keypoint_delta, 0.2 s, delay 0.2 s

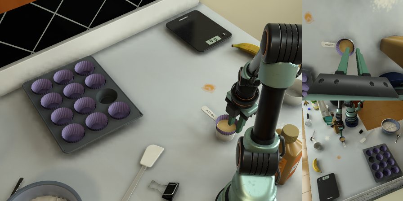R 223 870 705, 2 99 17, 58 13 -80, 20. Camera 948, -1 73 68, 100 2 0

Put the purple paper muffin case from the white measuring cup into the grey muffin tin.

R500512500500501501500501501
